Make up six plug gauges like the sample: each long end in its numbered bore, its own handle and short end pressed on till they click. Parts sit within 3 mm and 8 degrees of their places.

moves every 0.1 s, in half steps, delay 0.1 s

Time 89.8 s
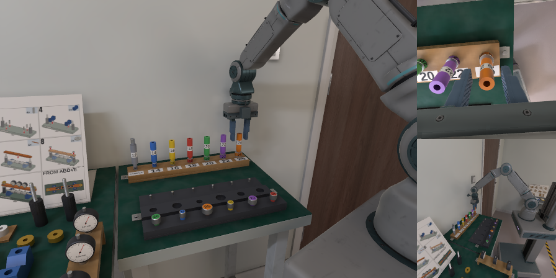C520 R526572457500600501595500533039e563463392

R460474413
R452492399
R451504397
R451512397
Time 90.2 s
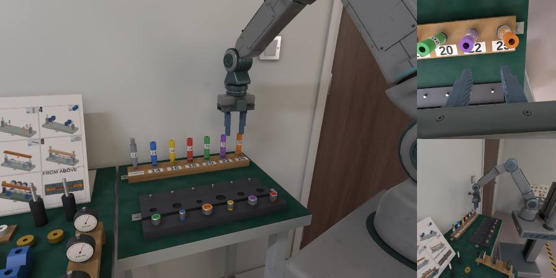C520 R518567439500600501595500532036e560456381

R451514397
R451516397
R451516397
R454520398
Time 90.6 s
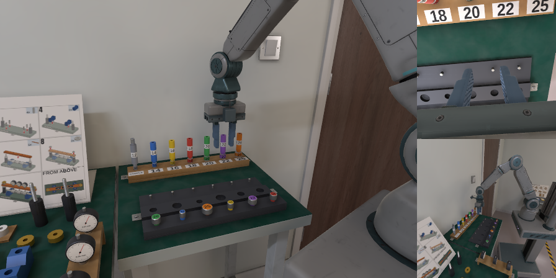C520 R508570419500600501595500533036e555452372

R452520399
R452522399
R451522397
R452524399e469502471
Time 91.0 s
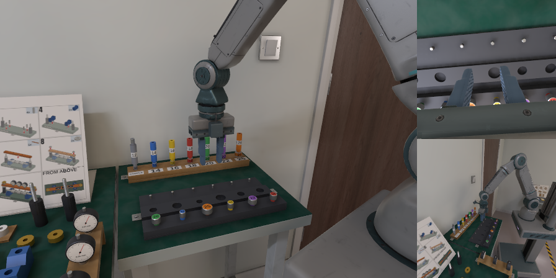C520 R498574398500600500595500532036e548452364

R452526399
R453528400
R457528407
R462528423
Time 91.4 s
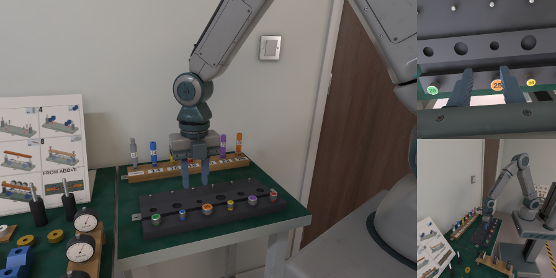C520 R488579377500600500595500532036e541453358

R475526448
R488522477
R497516495
hold
